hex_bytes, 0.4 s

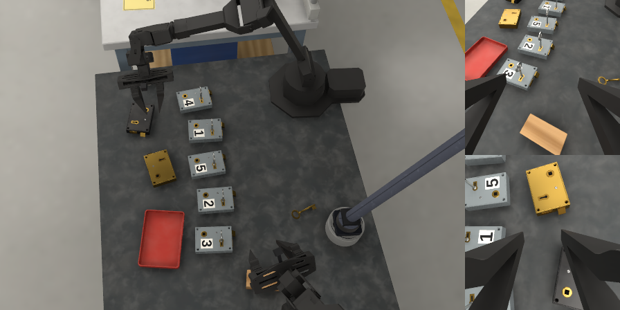R -201 1264 808, 15 83 -53, -99 7 -16, 34. L 101 1199 380, -34 61 72, 92 7 38, 66. Camera 1400, 2 89 46, 100 -2 0

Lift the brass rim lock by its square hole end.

80D972ACF86D6F16797C1800800800800800800000
